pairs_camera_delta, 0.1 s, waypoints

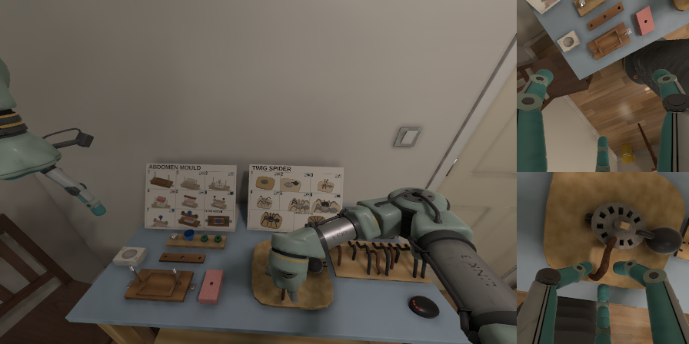R 86 329 522, 10 70 71, 96 13 -26, 34, tips 0 -25 147, 22 13 146, -21 13 146. L -395 72 337, 0 87 50, 100 1 -1, 142, tips 0 82 147, 71 -41 147, -71 -41 147. Base. Camera 627, 0 -87 -50

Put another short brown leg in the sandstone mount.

R: position x=+21 y=-42 z=-12 grip=-10 thumb thumb_x=+0 thumb_y=+5 thumb_z=-1 index index_x=-3 index_y=-2 index_z=+0 middle middle_x=+3 middle_y=-2 middle_z=+0 | L: position x=+0 y=+0 z=+0 rotation rx=+0.1 ry=+0.0 rz=+0.1 | base forward=+0 left=+0 turn_left=+0.0
